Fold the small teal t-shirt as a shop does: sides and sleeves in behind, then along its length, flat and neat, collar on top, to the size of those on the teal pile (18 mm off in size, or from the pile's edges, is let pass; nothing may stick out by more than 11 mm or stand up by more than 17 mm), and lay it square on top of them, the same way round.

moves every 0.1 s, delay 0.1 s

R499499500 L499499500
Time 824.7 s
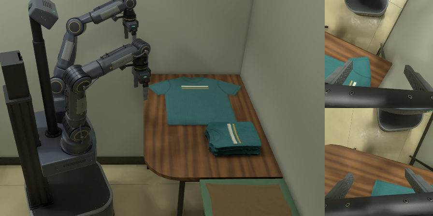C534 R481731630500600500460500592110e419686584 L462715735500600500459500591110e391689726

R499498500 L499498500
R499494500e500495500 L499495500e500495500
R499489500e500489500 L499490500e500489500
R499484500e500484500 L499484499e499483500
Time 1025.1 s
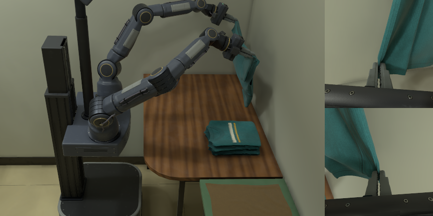C534 R610684644593537503537407501004e505687587 L607684748593537506463593499004e479667718

hold
L499499498
hold
hold
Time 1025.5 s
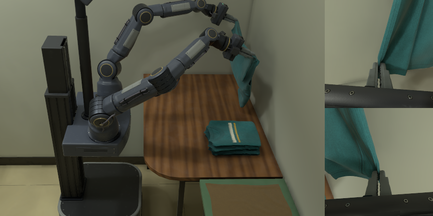C534 R610684644593537503537407501004e505687587 L607684748593537506463593499004e479667718

hold
hold
hold
hold
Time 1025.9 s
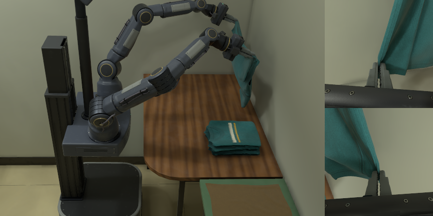C534 R610684644593537503537407501004e505687587 L608684748593537506463593499004e479667718

hold
hold
hold
hold
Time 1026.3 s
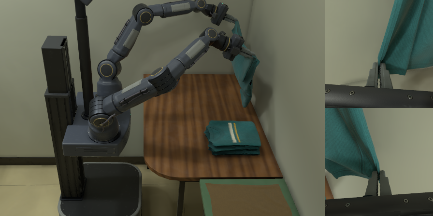C534 R610684644593537503537407501004e505687587 L608684748593537506463593499004e479667718

hold
hold
hold
hold
R503503499500500501500 L503504500500500501500
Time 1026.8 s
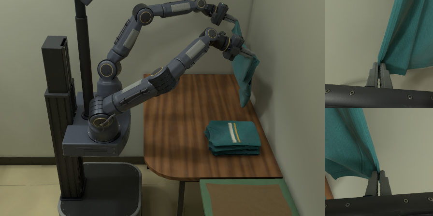C534 R610684644593537503537407501004e505687587 L608684748593537506463593499004e479667718

R508508499 L507509501
R507512499500500502500 L506512501500499502500
R502513499500500503500 L501512501500499503500
R492514498500500506500 L492513499500500506500
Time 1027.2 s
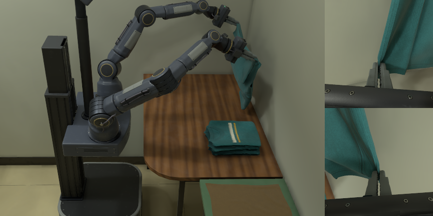C534 R613688643592540503540408501004e507689588 L610688748592540506460592499004e482669718

R484516498499500510500 L484516499499500510500
R476517498499500513500 L476517498499500513500e497495492
R472519498499500514500 L472519498499500514500
R473521497499500513500 L472521498499500513500
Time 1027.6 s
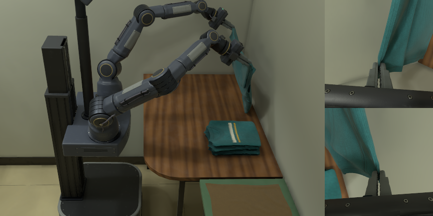C534 R606695643585553502553415501004e506688587 L603695749585553506447585499004e481668716

R475522497499500512500 L475522498499500512500
R476523497500500511500 L477523498499500511500
R476525498500500511500 L477524498500500511500
R477526498499500511500 L476525498500500510500
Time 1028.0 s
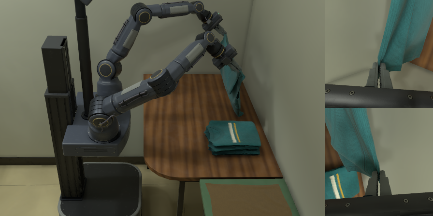C534 R596705643575566502566425501004e505688583 L593705748575566505434575498004e477665715

R477526498499500510500 L476526498499500510500
R478526498499500509500e503507492 L477526498499500510500
R477526498500500509500 L477526498499500509500
R477527498500500509500 L477526498500500509500
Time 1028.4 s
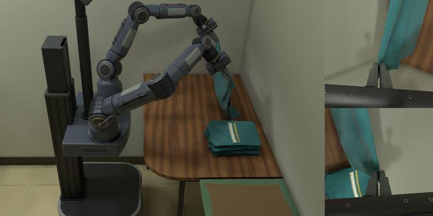C534 R587716643565576502576435502004e505689579 L584716748564576505424565498004e475663714

R476526498500500509500 L476525498500500508500
R476525498499500508500 L476525497500500508500
R475524498499500507500 L475525498499500507500
R474523497499500506500 L474522498499500506500
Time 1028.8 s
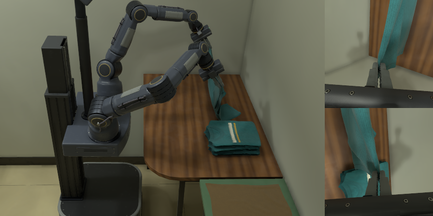C534 R577727642556583502583444502004e504691575 L574728748555583505417555498004e472662714

R473522498500500506500 L473521498500500506500
R472520498500500506500 L472519497500500506500
R471518498500500505500 L470518498500500505500
R469517497500500504500e497501490 L469517498500500504500
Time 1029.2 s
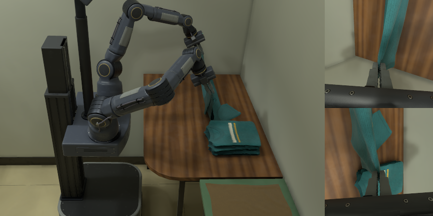C534 R566737642548587502587452502004e503691571 L563736747548587505413548498004e467660714

R469517497500500503500e497501490 L469517498500500503500
R471518497e497501492 L470518498
R472520498500500502500 L472520497499500502500
R473522498500500502500 L473522498
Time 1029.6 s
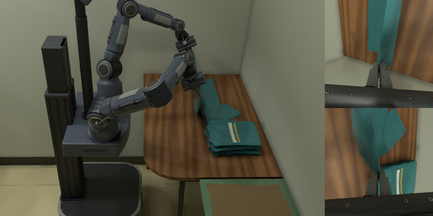C534 R554744641545589502589454502004e501691567 L551744747545589505411545498004e460658716

R474522498 L475522498500500501500
R474523498500500501500 L474523498500500502500
R475523498 L475522498
R477523498500500501500 L476522498
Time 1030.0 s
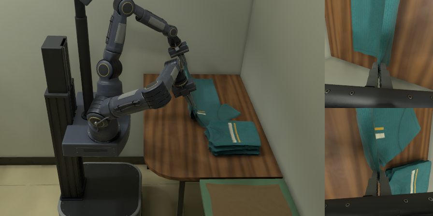C534 R543754641544590502590456502004e500691565 L541754747543590504410543498004e456657719

R477522498e504506499 L476522498
R477520499500500501500 L477520498500500501500
R478519499500500502500 L479519498
R479518498 L480517499
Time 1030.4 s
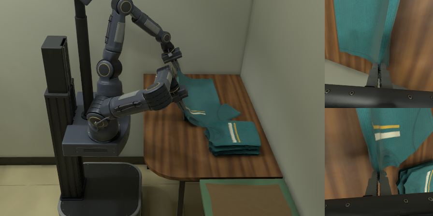C534 R534763641543590502590457502004e501692564 L531763747542591504409542498004e453657721

R481516498 L480516499500500501500
R481515499 L480515498
R481515499500500501500 L481515498
R482514499 L482514499500500501500
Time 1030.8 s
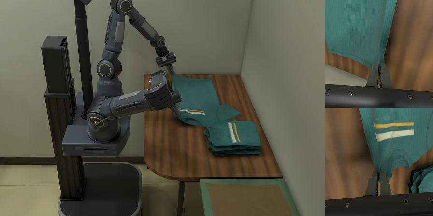C534 R526770641542591502591458502004e502693565 L523770746541591504409542498004e452658723

R483513498e505507504 L483513499
R483513498 L483512498
R484512498500500501500 L483512498
R485510499 L485510499
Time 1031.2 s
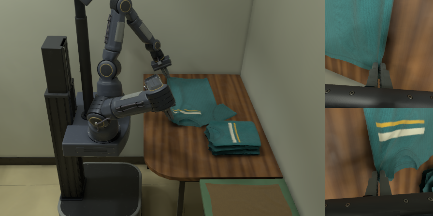C534 R519776641541591501591459502004e504695567 L516776746541591504409541498004e451658726

R486510499 L487509499
R491506499 L491506499
hold
hold
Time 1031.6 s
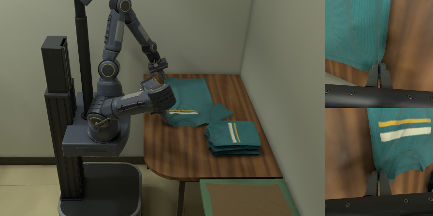C534 R515779640540591502591460502004e505696569 L512779746541591504409541498004e450659728

hold
hold
R499499500499500500518 L500499499500500500518
hold
hold
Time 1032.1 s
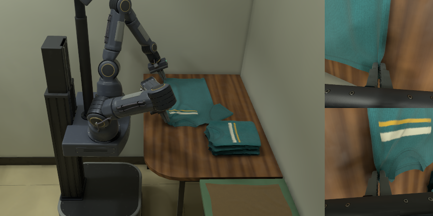C534 R515779641540592501591460502004e505696569 L512779746541591504409541498004e450659728

R499500500500500499500
hold
R499499500
R497498499 L497498500
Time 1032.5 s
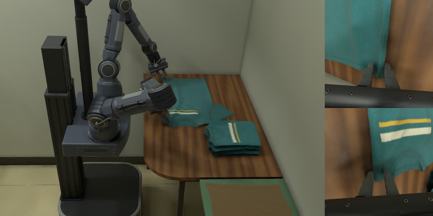C534 R515779641541591501591459502022e506696570 L512779746541591504409541498022e450659728

R495496499 L495496500
R493494499 L492494499
R491492499 L491492499
R491491499 L492490499
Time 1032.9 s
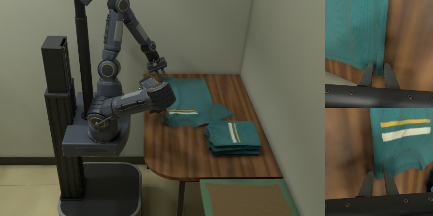C534 R513778640541591501591459502022e505695570 L510778746541591504409541498022e448658728

R494489499e496496497 L494489499
R498487499500500501500 L498487499500499501500
R503484500500500502504 L503484500500499502504
R507481501500500503500 L507481501500500504500
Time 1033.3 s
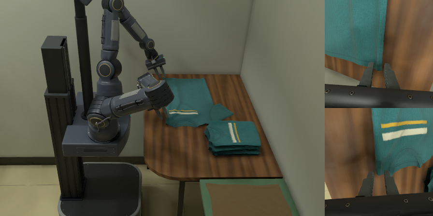C534 R511773640540592501592460502022e503692569 L509773746540592504408540497022e441658727

R510479501500500505510 L510479501500500505510
R513479501500500506500 L513478501500500506500
R515480501500500506516 L515479501500500506516
R516484501499500506500e501505495 L515484501500500506500e519496488
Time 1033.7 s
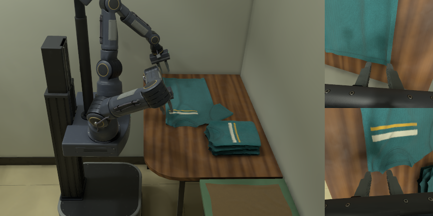C534 R516765641534594501594466502038e499690565 L514765746533594505406533498038e437658728

R516489501499500505506 L516489501499500505506
R516495500499500505500 L516494501499500505500
R516498500500500505500 L516498501500500505500
R517500501500500505500 L517499501500500505500
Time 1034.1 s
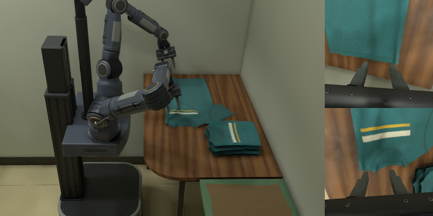C534 R523761641526597500597474503044e500692564 L520761747525597504403525497044e446656722

R517500501500500504500 L517499501500500504500
R518499502500500504500 L518499501500500504500
R519499501500500504500 L519499501500500504500
R520500501499500505500 L521500501499500505500
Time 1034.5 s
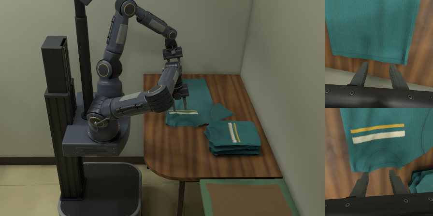C534 R531761641519598501598481503044e503695565 L528761747518598504402518497044e458658717

R521500501499500504500e510512507 L521500501499500505500
R523500502500500504500 L522500502500500504500
R523500501500500504500 L523499501500500504500
R524499501500500505500 L524499502500500505500
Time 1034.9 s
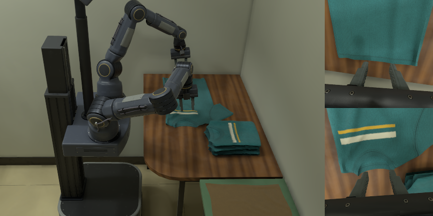C534 R541761642512599500599488503044e507700567 L538761747512599504401512497044e470661713

R524500502500500505500 L525500501500500505500
R526500502500500505500 L526500502500500504500
R526500501499500504500 L526500502499500504500
R528500502499500504500 L528500502499500504500
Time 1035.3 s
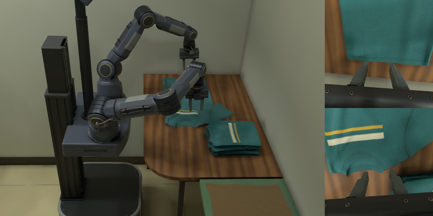C534 R551761642505600500600495503044e511704572 L549761748505600504400505497044e482668711

R527501502500500504500 L527501501500500504500
R517501501 L517501500
L505500500500500501500
R499498499
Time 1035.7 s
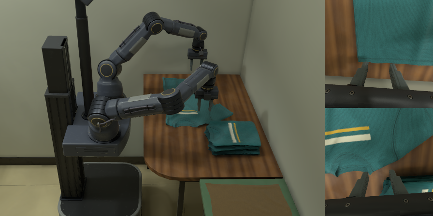C534 R560762642500600500600500503044e514707579 L558762748499600503400500497044e492676711

hold
hold
R500502500 L499501500
R499504500 L499504500501501499500
R500509500 L500509501
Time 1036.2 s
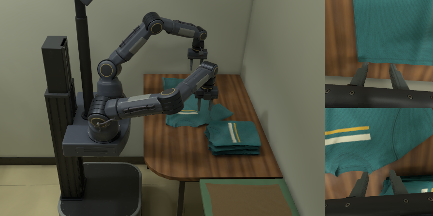C534 R560762642500600500600500503044e514707579 L558762748499600503400499497044e493676711

R500514499 L500513501
R501519500 L501518501
R501521501 L500521501
R501522501e505515500 L500522501
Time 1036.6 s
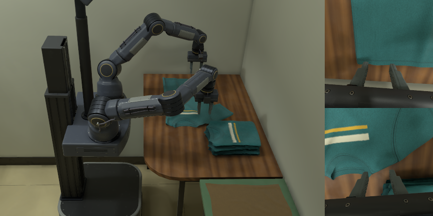C534 R561768642500600500600500503044e515710578 L558768748500600504400500498044e494678711

R501522500 L500522502
R501520500 L501520501
R501517500 L500517501
R500511500 L500511500
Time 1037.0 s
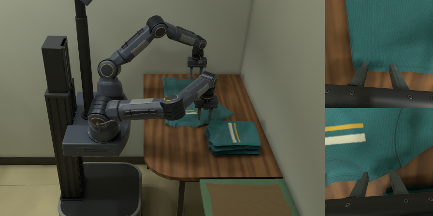C534 R562777643500600500600500503044e517715578 L559777749500600504400500498044e498682712

R499506500 L500506501
R499503500
hold
L499499499
